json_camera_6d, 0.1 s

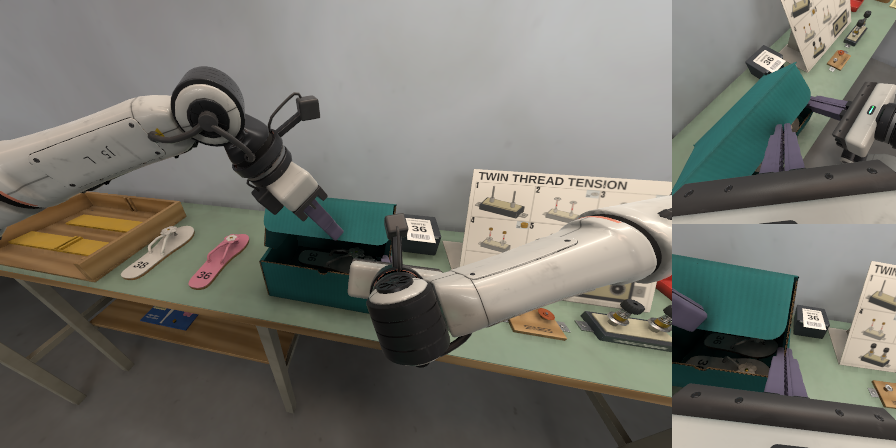R 109 80 463, 17 -3 99, 98 10 -16, 2. L -5 11 416, 47 51 72, 56 46 -69, 3. Base. Head 4 34. Camera 469, 0 -82 -57
{"right": {"position": [0.109, 0.080, 0.463], "rotation": [0.096, -0.994, -0.047, 0.981, 0.103, -0.163], "gripper": 0.002}, "left": {"position": [-0.005, 0.011, 0.416], "rotation": [0.684, -0.727, 0.064, 0.555, 0.462, -0.692], "gripper": 0.003}, "base": [0.000, 0.000, 0.000], "head": [0.063, 0.602]}

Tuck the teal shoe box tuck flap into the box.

{"right": {"position": [0.109, 0.080, 0.462], "rotation": [0.099, -0.993, -0.057, 0.981, 0.107, -0.161], "gripper": 0.024}, "left": {"position": [-0.017, -0.001, 0.404], "rotation": [0.699, -0.709, 0.095, 0.563, 0.463, -0.685], "gripper": 0.007}, "base": [0.000, 0.000, 0.000], "head": [0.065, 0.603]}
